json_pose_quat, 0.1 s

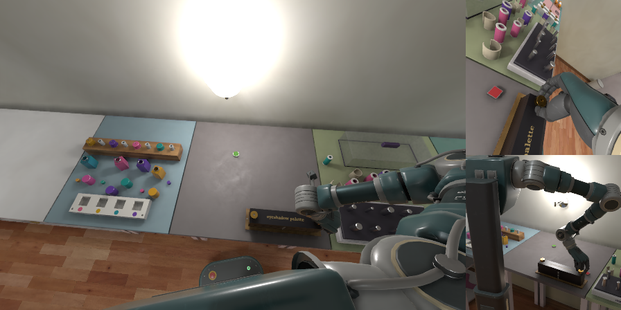R 228 -361 89, -1 -1 -100, -39 -92 1, 22, tips 15 28 125, 23 66 125, 6 65 126, -10 40 66, -21 39 60. Base. Camera 120 -17 822, 52 -9 -85, -17 -99 0
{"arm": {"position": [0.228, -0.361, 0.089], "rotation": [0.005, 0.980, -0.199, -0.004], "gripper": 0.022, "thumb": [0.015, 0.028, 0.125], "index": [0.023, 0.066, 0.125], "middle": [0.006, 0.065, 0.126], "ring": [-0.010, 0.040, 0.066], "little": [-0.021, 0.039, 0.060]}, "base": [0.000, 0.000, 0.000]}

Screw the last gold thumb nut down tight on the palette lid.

{"arm": {"position": [0.228, -0.362, 0.088], "rotation": [0.004, 0.953, -0.304, -0.005], "gripper": 0.023, "thumb": [0.015, 0.026, 0.124], "index": [0.023, 0.061, 0.125], "middle": [0.006, 0.066, 0.125]}}
